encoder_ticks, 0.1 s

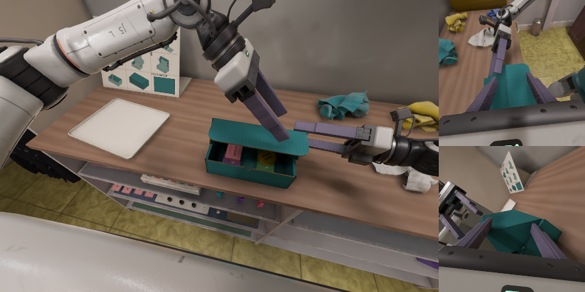R joints 65 71 -84 103 -13 40 -37, 477 -138 140, 25 95 -20, 40 -29 -87, 99. L joints 88 31 -72 102 -70 66 -19, 417 -63 227, -7 -70 -71, -100 2 7, 74. Torso joints 359. Base. Head 11 52. Camera 143 15 462, 61 12 -78, 20 -98 0
2785,2851,1096,3223,1905,2504,1626,99,3050,2398,1232,3213,1257,2800,1830,74,359,0,0,2048,2179,2636

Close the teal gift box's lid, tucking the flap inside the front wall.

2787,2851,1092,3220,1900,2505,1633,100,3039,2418,1212,3267,1189,2749,1831,74,359,0,0,2048,2180,2634
